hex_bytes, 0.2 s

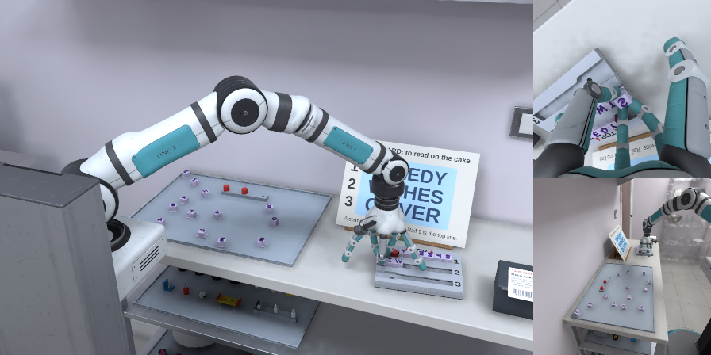R 279 819 1175, 0 100 0, 23 0 97, 19, tips 0 -17 146, 89 -28 145, 9 15 146, -9 15 146, -100 -33 140. Base. Camera 860, -1 45 89, 100 2 0

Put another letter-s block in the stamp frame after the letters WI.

791805812800800800FAB7FA7C68228008008008188328217F281F815800800800800800800
